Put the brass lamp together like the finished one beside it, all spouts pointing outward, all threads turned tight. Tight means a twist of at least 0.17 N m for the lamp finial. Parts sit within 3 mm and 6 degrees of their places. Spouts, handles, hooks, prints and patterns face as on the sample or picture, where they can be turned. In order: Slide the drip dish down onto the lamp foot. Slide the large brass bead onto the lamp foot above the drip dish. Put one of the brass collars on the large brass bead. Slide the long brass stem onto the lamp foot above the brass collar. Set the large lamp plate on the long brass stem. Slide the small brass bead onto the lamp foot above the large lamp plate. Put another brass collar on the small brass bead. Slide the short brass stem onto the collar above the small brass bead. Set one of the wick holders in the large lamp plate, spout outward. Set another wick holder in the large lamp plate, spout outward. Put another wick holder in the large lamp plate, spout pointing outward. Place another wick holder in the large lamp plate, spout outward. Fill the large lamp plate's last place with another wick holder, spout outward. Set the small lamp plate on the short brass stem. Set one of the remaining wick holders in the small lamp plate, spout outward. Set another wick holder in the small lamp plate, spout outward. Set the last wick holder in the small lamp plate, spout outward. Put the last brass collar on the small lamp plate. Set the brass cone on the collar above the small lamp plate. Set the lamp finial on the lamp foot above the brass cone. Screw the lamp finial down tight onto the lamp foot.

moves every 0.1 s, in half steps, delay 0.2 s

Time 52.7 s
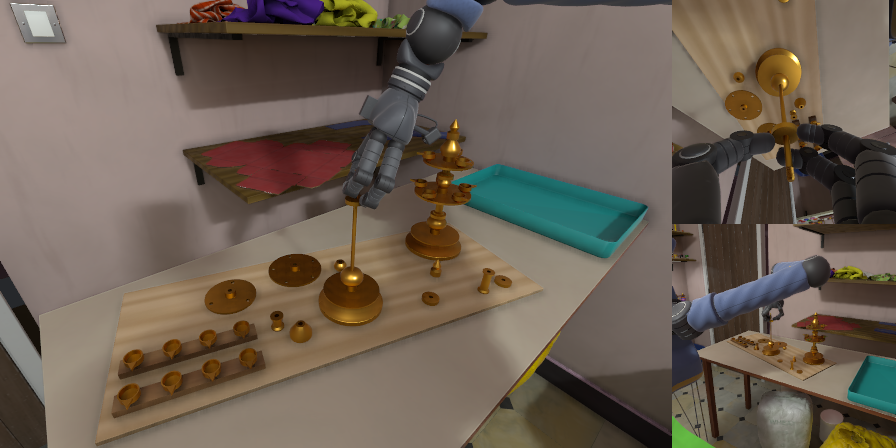C529 R511565379460591487509490401013t500478660i515524661m485502657e654478382

R501574496e500538513
R501572497e500540513
R501570497e498538513
R499562498e496536512
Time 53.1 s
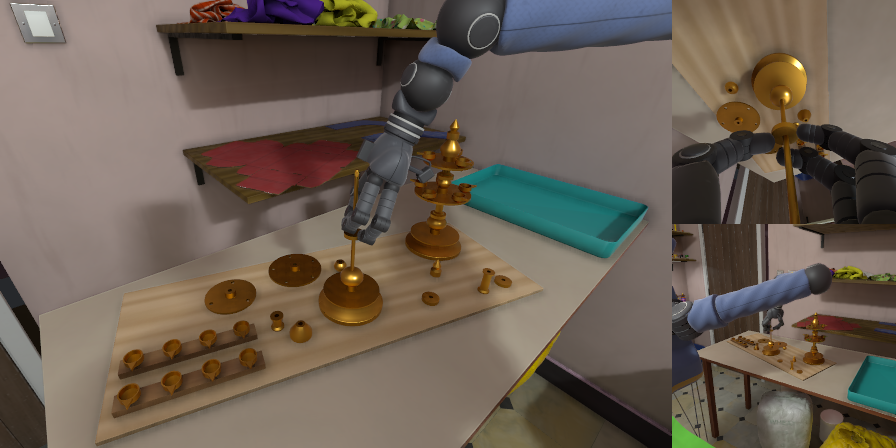C529 R511580379460591487509490401013t500478660i515524661m485502657e652485384

R499554498i500489495e497530510
R501540497
R501526497i500488494m500500501
R501512497
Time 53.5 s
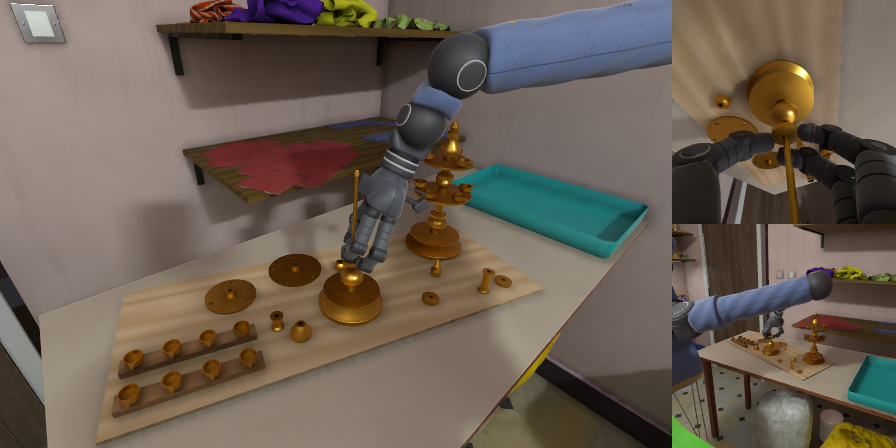C529 R511592379460591487509490401013t500478660i515524661m485502657e651490387

hold
R499498498
hold
Rt500506497i500491496
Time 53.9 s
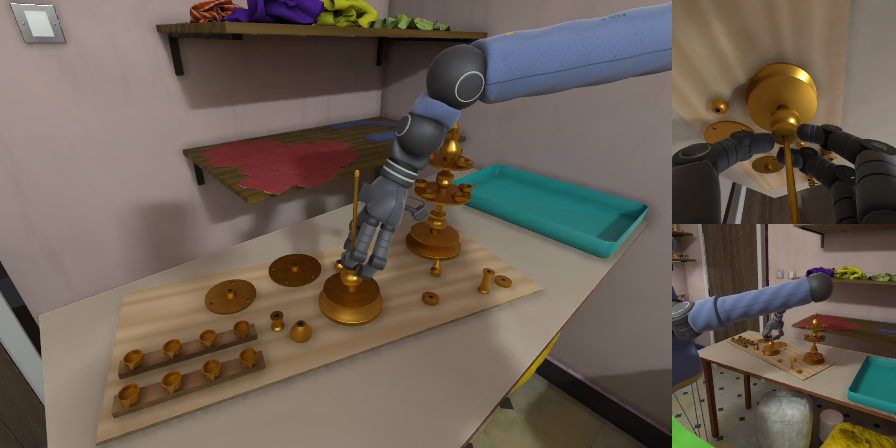C529 R511594379460591487509490401013t500478660i515524661m485502658e651491387

Rt500502499i500497499
Rt500499500i500501500m500501500
Rt500497500i500502500m500502500
Rt500496500i500504500m500504500
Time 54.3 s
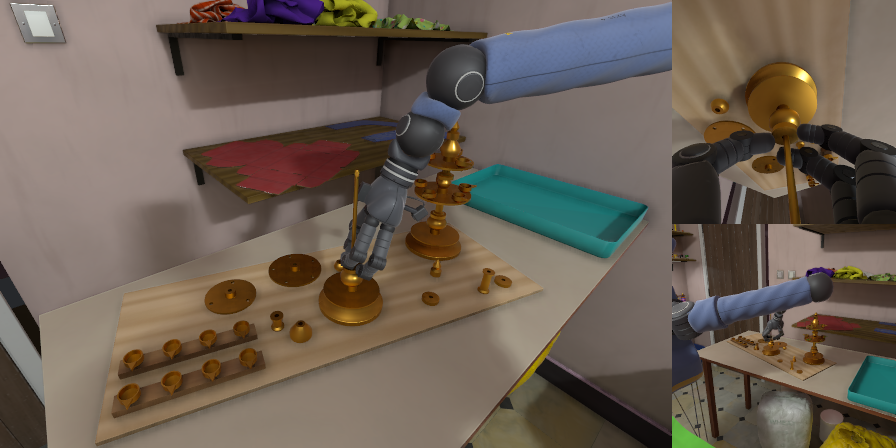C529 R511594379460591487509490401013t500478660i515524661m485503658e651491387

Rt500495500i500505500m500505500
Rt500490500i500511502m500520501
Rt500492499i500510504m500530501
Ri500506500m500529501
